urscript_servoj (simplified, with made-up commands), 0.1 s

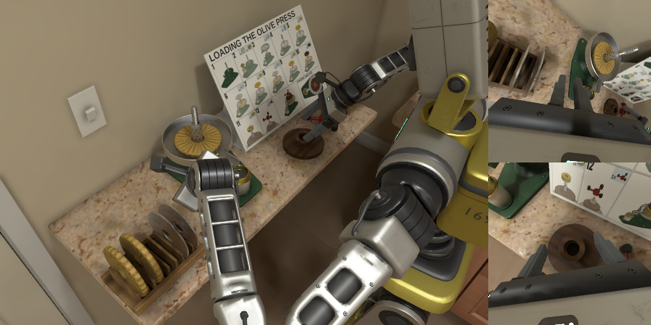R joints 58 73 -77 141 -136 55 45, 381 -169 73, 54 35 -77, 54 -84 0, 84. L joints 42 77 -30 127 -101 65 54, 447 259 191, 59 -34 -74, 0 -91 42, 16. Torso joints 466. Base. Camera 35 668 827, 39 -58 -71, -83 -55 -1
right: servoj([1.0167, 1.2714, -1.3378, 2.4639, -2.3679, 0.9584, 0.7772])
right: rq_move(59)
left: servoj([0.7399, 1.3429, -0.5256, 2.2169, -1.7632, 1.1354, 0.9404])
left: rq_move(219)
set_torso([0.466])
set_base([0.000, 0.000, 0.0000])

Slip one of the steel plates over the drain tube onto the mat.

right: servoj([1.0169, 1.2712, -1.3377, 2.4647, -2.3684, 0.9596, 0.7780])
left: servoj([0.7613, 1.3875, -0.5321, 2.2235, -1.7598, 1.2204, 0.8278])
